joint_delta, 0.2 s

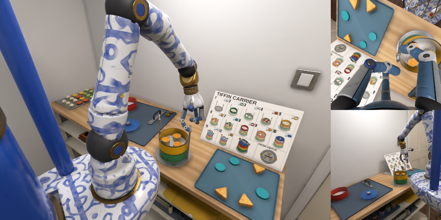R joints -8 13 3 119 -22 51 -75, 440 -4 229, 4 -27 -96, -16 95 -27, 54, tips 0 23 114, 35 20 146, -36 20 147. Torso joints 579. Base. Camera -42 -384 648, 55 68 -50, 78 -63 0

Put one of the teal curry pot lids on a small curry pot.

R546510496497493451373501t500500500i500500500m499500501 B500500500
